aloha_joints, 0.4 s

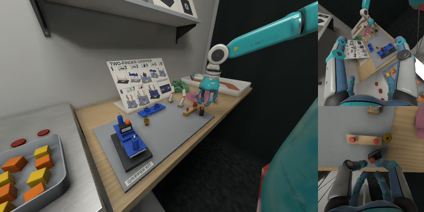R joints 13 93 -36 106 -99 64 -27, 344 -544 953, 7 -6 -100, -66 -75 0, 27, tips 0 -20 123, 20 0 123, 0 20 123, -20 0 123. L joints 51 42 -16 111 -75 77 -114, 418 92 1265, 1 -89 -46, -100 -1 0, 126, tips 0 73 123, 73 0 123, 0 -73 123, -73 0 123. Torso joints 559. Base. Head -42 28. Camera 144 -61 1181, 66 -59 -47, -67 -74 0
[0.897, 0.742, -0.272, 1.939, -1.311, 1.339, -1.983, 1.00, 0.000, 0.073, 0.123, 0.073, 0.000, 0.123, 0.000, -0.073, 0.123, -0.073, 0.000, 0.123, 0.226, 1.618, -0.622, 1.854, -1.725, 1.117, -0.472, 0.21, 0.000, -0.020, 0.123, 0.020, 0.000, 0.123, 0.000, 0.020, 0.123, -0.020, 0.000, 0.123, 0.559, 0.000, 0.000, 0.000, -0.733, 0.487]

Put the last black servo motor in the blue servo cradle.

[0.897, 0.741, -0.272, 1.938, -1.310, 1.339, -1.984, 1.00, 0.000, 0.073, 0.123, 0.073, 0.000, 0.123, 0.000, -0.073, 0.123, -0.073, 0.000, 0.123, 0.282, 1.494, -0.659, 1.685, -1.672, 1.192, -0.621, 0.21, 0.000, -0.020, 0.123, 0.020, 0.000, 0.123, 0.000, 0.020, 0.123, -0.020, 0.000, 0.123, 0.559, 0.000, 0.000, 0.000, -0.733, 0.487]
